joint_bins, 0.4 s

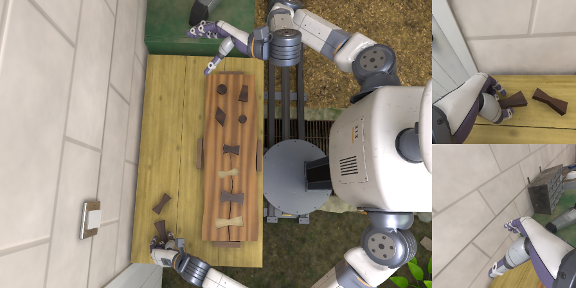R joints 56 46 -28 138 21 -111 126, 537 -251 1280, 82 36 -45, 40 -92 1, 96, tips 15 -12 123, 21 106 124, 4 106 125, -13 107 122, -28 104 102. L joints 44 48 -55 80 51 -37 61, 677 274 893, 17 -50 -85, -94 -33 0, 20, tips 15 -22 125, 15 -71 126, 6 -43 75, -10 -40 67, -21 -39 59. Torso joints 763. Base. Camera 490 116 1974, 0 -17 -98, -100 -2 1

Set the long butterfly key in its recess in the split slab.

128 128 128 128 128 128 128 255 128 128 128 128 128 128 128 128 128 128 128 128 128 128 128 126 126 127 124 129 132 125 24 128 124 128 129 135 128 128 128 128 128 128 128 128 128 128 128 128 128 128
